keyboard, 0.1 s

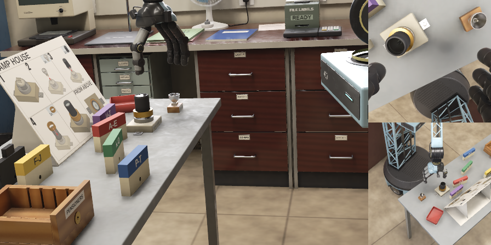R -101 353 1760, 0 100 0, 73 0 68, 121, tips 0 -73 176, 30 71 178, 0 71 178, -30 71 178. Camera 1337, -2 29 96, 100 8 0

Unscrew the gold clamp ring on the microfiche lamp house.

> a9 f3 s5 e9
